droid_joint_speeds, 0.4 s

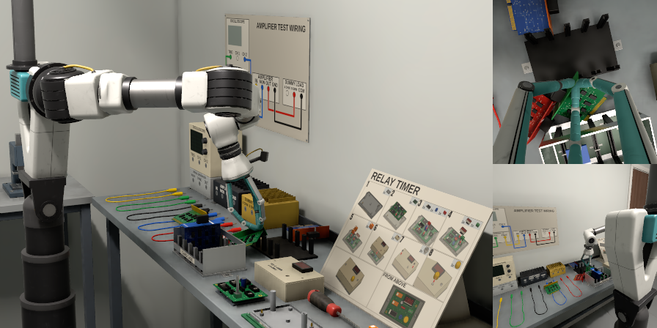R joints 97 47 -111 111 -112 73 25, 523 -194 73, 31 -13 -94, -69 -71 -13, 0, tips 0 -6 199, 4 4 199, -4 4 199. Torso joints 422. Base. Camera -434 -2036 676, 44 87 -21, 89 -45 0

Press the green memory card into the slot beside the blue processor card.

[0.12, 0.17, 0.04, -0.09, 0.16, -0.03, -0.39, 0.84, 0.000, 0.000, 0.000, 0.000, 0.000, 0.000, 0.000, 0.000, 0.000, 0.003, 0.000, 0.000, 0.000]
